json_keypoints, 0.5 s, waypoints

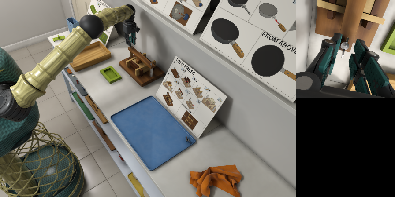R 929 3 187, 0 0 -100, -99 10 0, 26. Base. Camera 69 -1203 1187, 44 52 -73, 76 -65 -1
{"arm": {"points": [928.2, 3.0, 306.6, 951.5, 0.9, 186.7, 905.8, 5.5, 186.5]}, "base": [0.0, 0.0, 0.000]}

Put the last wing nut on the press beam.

{"arm": {"points": [855.5, -168.7, 299.7, 904.1, -185.8, 188.9, 860.1, -178.4, 178.0]}}
